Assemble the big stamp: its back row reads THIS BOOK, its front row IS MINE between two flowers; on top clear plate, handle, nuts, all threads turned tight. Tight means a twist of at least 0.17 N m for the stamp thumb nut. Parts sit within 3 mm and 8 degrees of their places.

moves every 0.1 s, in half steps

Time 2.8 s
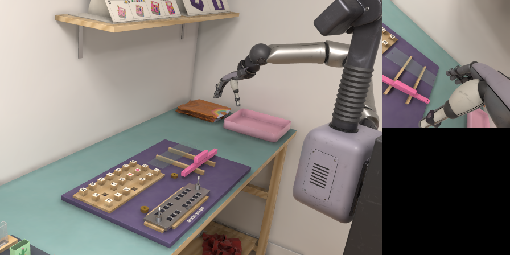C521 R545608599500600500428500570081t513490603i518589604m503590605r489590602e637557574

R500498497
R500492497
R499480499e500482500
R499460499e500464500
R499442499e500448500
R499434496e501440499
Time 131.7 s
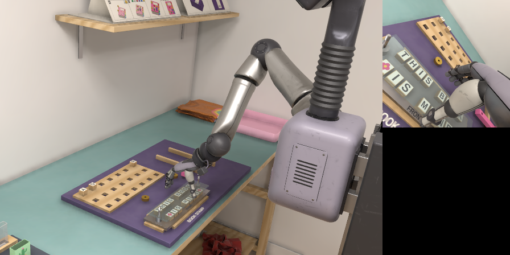C521 R513664535500600500412500547080t512493604i518586605m503585606r489582602e564558555

Rt500496499i502503500m502504500r502452466
Rr502466455
hold
hold
hold
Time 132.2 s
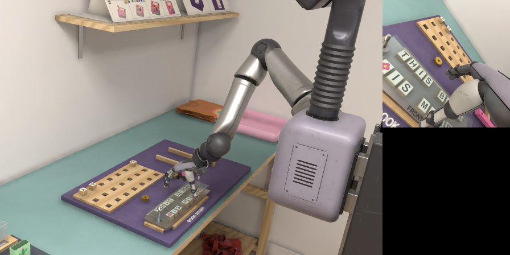C521 R513664535500600500412500547081t512489603i520589604m505589606r491534557e564558555

R505480518t500504501i500494501m500496500
R511464542t500512501i500485501m500489499
R520460577t500514501i500486501m500489500
R527470603t500513500i500488500m500489500
R531484624t500511500i500489500m500488500
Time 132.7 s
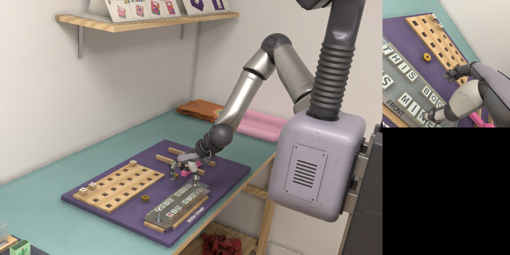C521 R514659542500600500412500547063t512501605i520575606m505579605r491534556e572553556

R533492632t500513500i500489500m500488500
R533496636500502500500t500507500i500496500m500488500
R535498635t500505500i500495500m500495500
R536498637t500503500m500495500
R536498637t500503500
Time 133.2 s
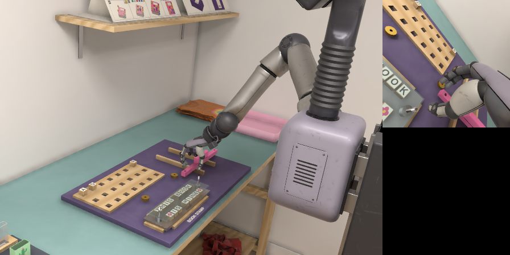C521 R521658571500600499412500548037t512514605i520563606m505564605r491534556e585553560

R536498637i500498499m500497499
R533498636t501511498i500494499m500494498r500500498
R534500633t500501500i501500500m501500500r501500500
R532504625
R528512605502502499500m500503501r500500501
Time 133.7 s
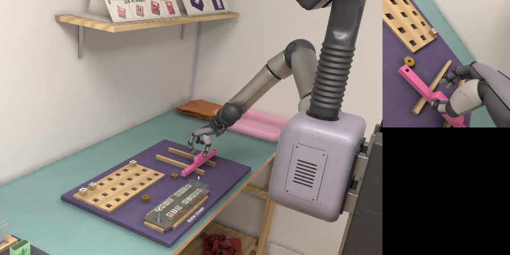C521 R528658597500600499412500548029t513519604i520560605m506561605r492534555e590558563

R522518581
R515516549
hold
R502502508
hold
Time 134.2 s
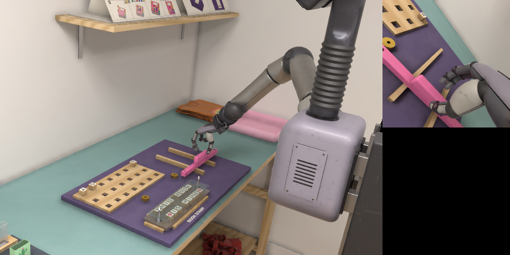C521 R530661608500600500412501548032t512517605i520561605m505562605r491534556e590563565

hold
hold
R499514498t501504500i499498500m500499500
R499530498t501509498i499496499m500497499r500500498
R499538498t500502500i500499500m500499500r501500500
R500534500t500508498i500496499m500496499r500500499
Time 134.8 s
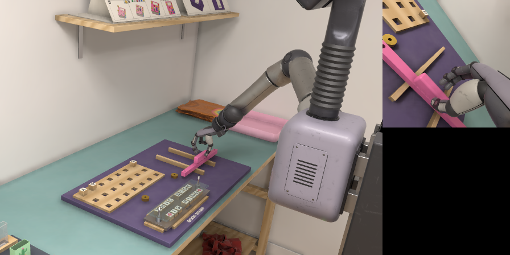C521 R530664608500600500412501548024t513522604i520559605m505560605r492534555e590566566

R499520498t500499501i500499501m500498501r500500501
R501510497t500504500i500498500m500498500
Rt501510498i499495499m500495499r500500498
Rt500501500i500499500m500499500r500501500
Rt500505498i500496499m500496499r500500499
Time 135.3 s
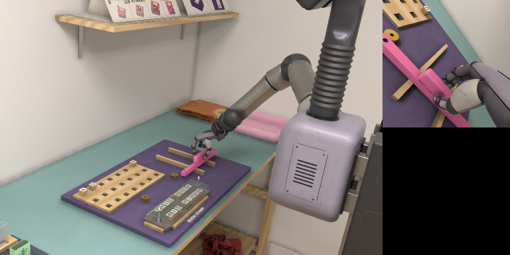C521 R530667608500600500412500548014t513528603i519555605m505556604r492534554e590568567

Rt501510496i499493498m500494498r500500498
Rt502517494i499490497m500491497
hold
Rr500500498
Ri499491498r500500498
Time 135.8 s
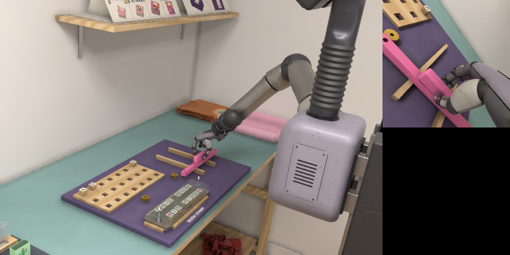C521 R530667608500600500412500548011t513530603i520553604m505554604r492534552e590569567

Rt501515494m499492497r500500498
R499496498t501516494i499490497r500500498
R499484498
R499466498m500492497r500501498
R499434494
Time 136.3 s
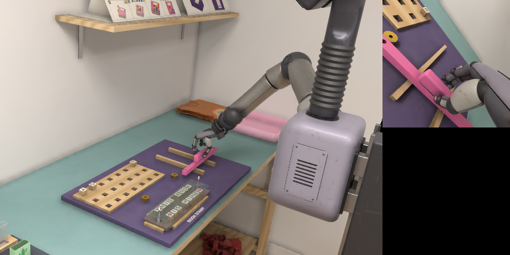C521 R530665608500600500412500548011t513529603i520553605m505553604r492534549e590567567

R495410482
R488408447
R479424409r500501499
R471452377500500500500
R468474358
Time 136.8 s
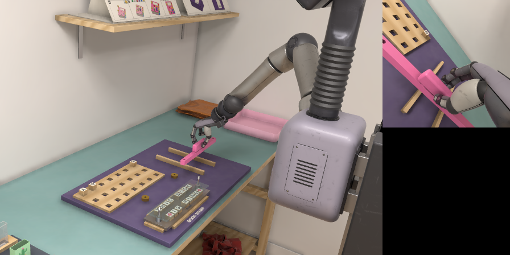C521 R527651595500600500412500548011t513529603i520553605m505553604r492536547e590552560

R466488350e482460471
R464496347
R464498347
R464498347
R463498345
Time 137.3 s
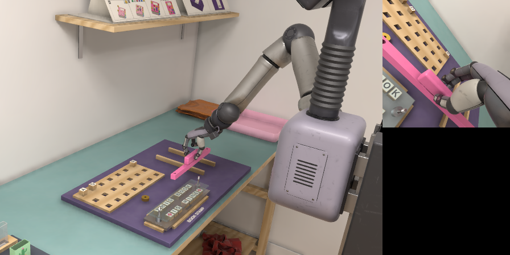C521 R520650566500600500413500548011t513529603i520553605m505553604r492536547e584545554

R464498347e439490474
R464500351t503517494
R468504363
R474508387
R481512413
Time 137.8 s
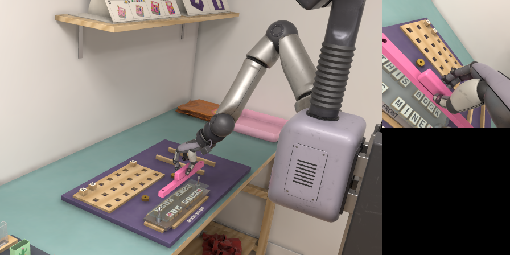C521 R514651541500600500413500548011t513529603i520553605m505553604r492536547e571544548

R490510447
R494506472
hold
hold
hold
R502508499500502500500
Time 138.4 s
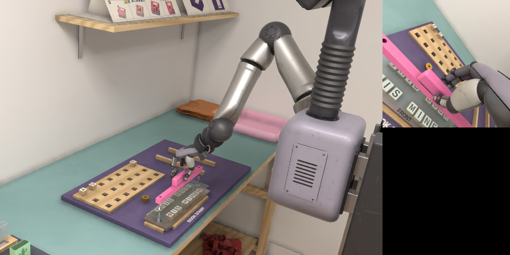C521 R513652535500600500412500548011t513529603i520553605m505553604r492536547e566545547

R504516498
R504518498
R502516499500502500500
hold
hold
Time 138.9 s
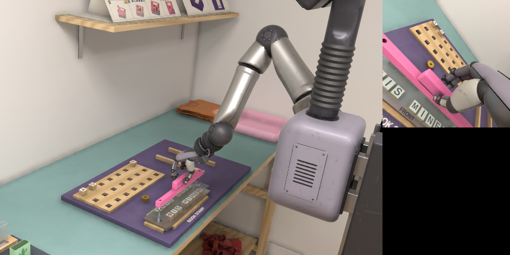C521 R513655535500600500413500550011t513529603i520553605m505553604r492536547e565548548

hold
hold
R499504498
R501510497
hold
hold
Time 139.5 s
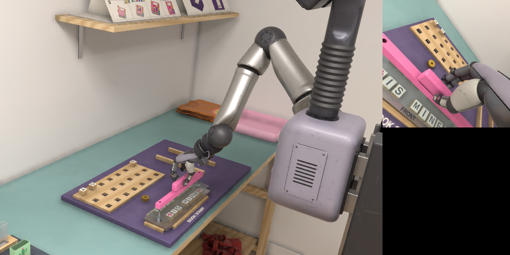C521 R513657535500600500413500550011t513529603i520553605m505553604r492536547e564549549

hold
hold
R498512496502500499500
R498524496
R498534496
R499534498t502513495i499493498m499494498
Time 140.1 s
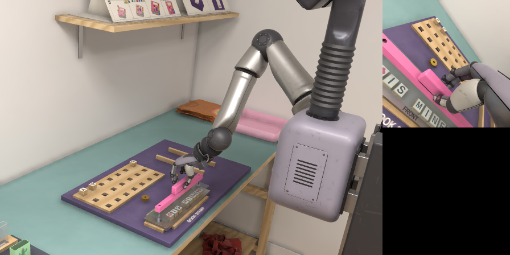C521 R513660535501600500413500550011t513529603i520553605m505553604r492536547e562552550

R499524498t501504498i499498499m500498499
R501514497t500499500i500501500m500501500
Rt500498500i500502500m500502500
Rt500497500i500503500m500503500
Rt500496500i500504500m500504500
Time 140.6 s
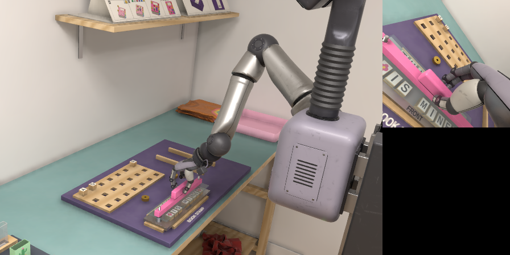C521 R513663535500600500413500550016t513527604i520555605m505555605r492536547e560555551

Rm500503500
Rt500496500r500499503
Rt500496500r500499504
Rt500497501r500499504
R499494498t500498501i500501501m500501501r500499505
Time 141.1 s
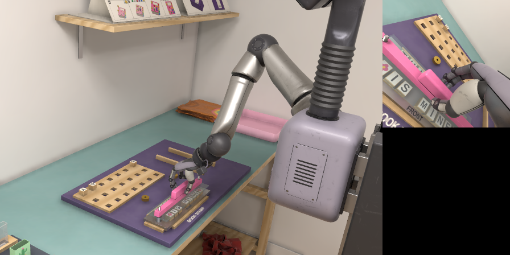C521 R513663535500600500413500550024t513521604i520558605m505558605r492535551e560555551

R499486498r500499504e513492502
R501474497t500499500i500501500e518482500
R501462497r500500502e524470494
R501456497498500501500e526462489
R501464497
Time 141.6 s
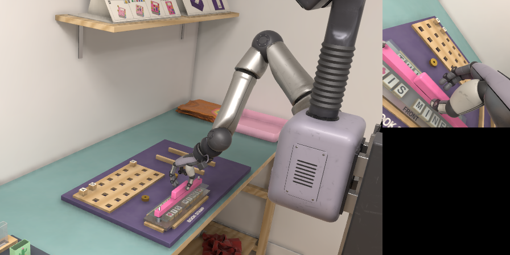C521 R513658535500600500413500550027t513520604i520559605m505559606r492534555e563551550

hold
hold
hold
hold
R477488503500496500500t500496500i500504500m500504500
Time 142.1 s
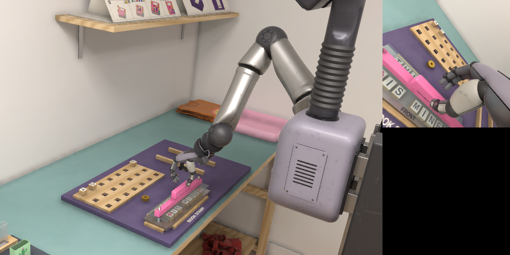C521 R513656535500600499413500550027t513519604i520559605m505559606r492534556e565549549

R453478509500494500500
R418476516500490500500
R394486522502488499500
R377506524501488502500
R380530525501488502500
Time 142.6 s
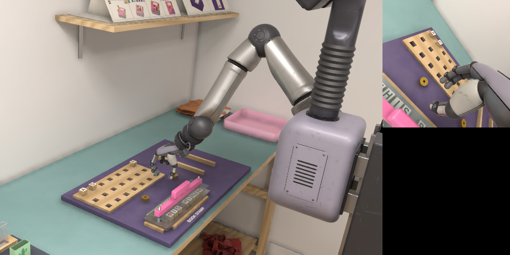C521 R496654539500600500410500544035t513516604i520563605m505563606r492534556e558547543

R406562518501490502500
R440590511e447592519
R473596505
R492586502
R500558500
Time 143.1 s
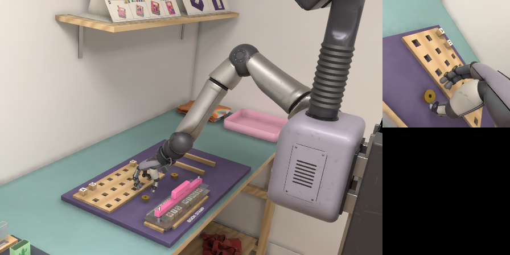C521 R486669541500600500408500540035t513516604i520563605m505563606r492534556e548562544

hold
hold
hold
hold
hold
R501510497t500501500i500499500m500499499
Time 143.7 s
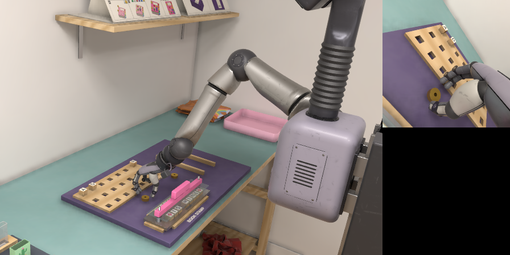C521 R486672541500600500409500541035t513516604i520563605m505563606r492534556e547566545

R501520497t500503500i500497500m500497499
R501524497t500505500i499498500r500500499
R502522499t500502500i500498500m500498500r500499500
R502514499t500503500r500500499
Rt500499500i500501500m500501500r500500501
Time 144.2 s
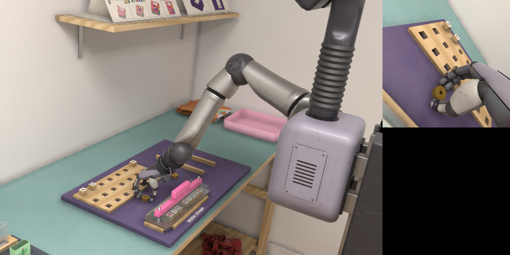C521 R486676541500600500409500541028t513519604i520561605m505560605r492533555e546569546

R501502497i500499500m500500501
Rt500503500i500496500m500497500
Ri500490500m500490500
Rt500504500i500495500m500495500
Rt500504500i500495500m500495500r500500499
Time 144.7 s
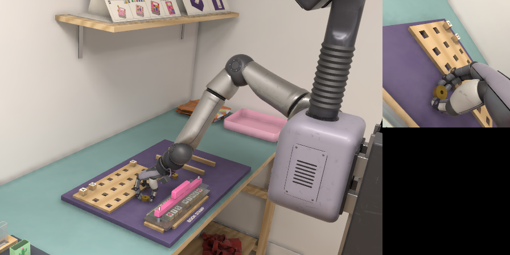C521 R486676541500600500409500540021t513522604i520555605m505555605r492534556e546570546

Rt500502500i500499500m500500499
Rt500506499i499497499m500498499r500500498
Rt501510497i499495498m500496498r500500497
Rt501511497m500495498
Rt501511497i499494499m500494499r500500498
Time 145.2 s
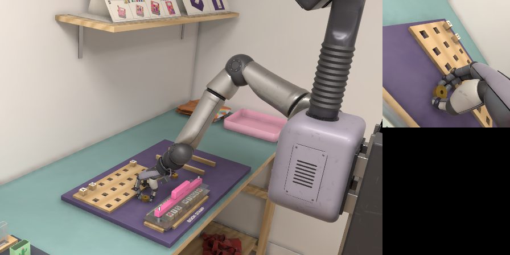C521 R486676541500600500409500540018t513523604i520554605m505554605r492534553e546570546

Rr500500498
R499496498r500500498
R501486497m499495498r500500498
R501468497t500509498m499496498r500500498
R501440497t500507498i500495498m500497498r500500498
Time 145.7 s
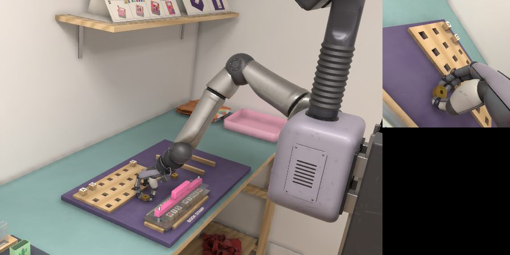C521 R486675541500600500409500540018t513523604i520554606m505553605r492534550e546568546

R503416492500498500500r500501498
R514408466500496500500
R525414432500492500500i499496499m500497499r500501499e523420470
R539438398500488500500e517440473
R547464378500484500500e505462475
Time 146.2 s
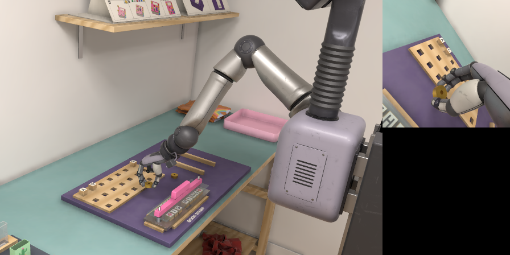C521 R489660533499600500407500537018t513523604i520554605m505553605r492535548e550554541

R548486373499482498500t501508498r500501499e491482475
R547498378499484498500e482494474
R537506399500486500500
R530510423500490500500
R519508454
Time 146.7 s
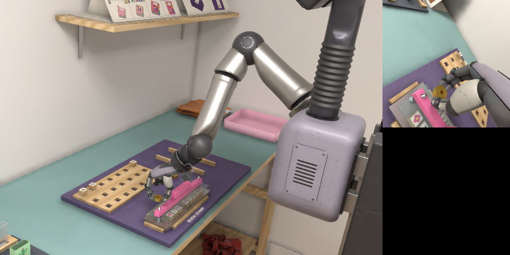C521 R497659512500600500404500528018t513523604i520554605m505553605r492536547e547552537

hold
R504502491
hold
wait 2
R500500500
R501502502
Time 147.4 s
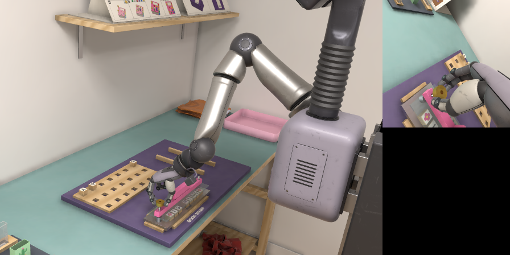C521 R499660509500600500404500527018t513523604i520554605m505553605r492536547e546553536

R501504502
R500506500
R500508500
R499512498
R501514497
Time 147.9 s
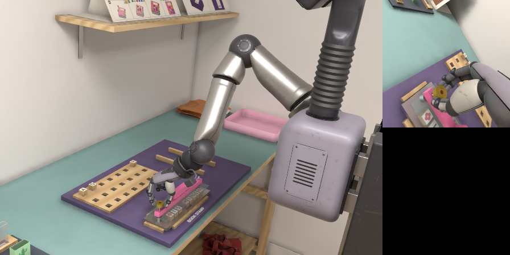C521 R499661509500600500404500527018t513523604i520554605m505553605r492536547e546554536

R501514497
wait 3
R501500497
hold
Rt502509498i499495499
R501500497500504500500t502510498i499494499m500495499
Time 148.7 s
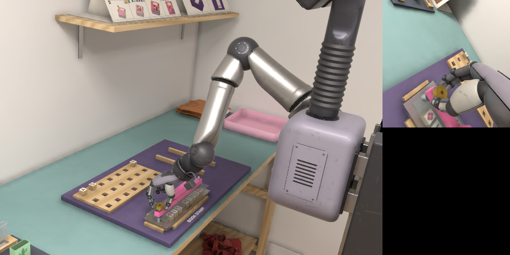C521 R499663509500600500404500527018t513523604i520554605m505554605r492536547e545556537

R501500497500532500500t502511497i499494498
R501500497500564500500
R501500497502594499500m499495498
R500500496502612499500e459524452
R500500496502626499500
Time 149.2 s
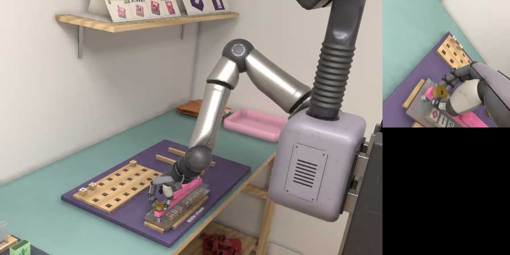C521 R499663509500600500422500563018t513523604i520553605m505553605r492536547e540557531

R501500497500634500500
R501500497500642500500
R501500497500648500500
R501500497499652498500
R501500497499656498500
